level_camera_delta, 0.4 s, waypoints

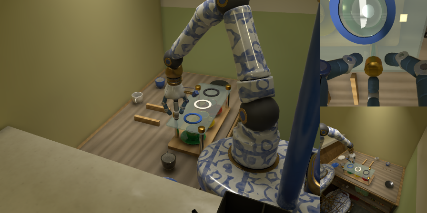R 19 677 1016, 0 100 0, -84 0 -53, 38, tips 0 -27 146, 23 14 146, -23 13 146. Base. Camera 839, -4 53 85, 100 7 0

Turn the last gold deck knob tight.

R501500500500389500490t500508500i493496500m507496500
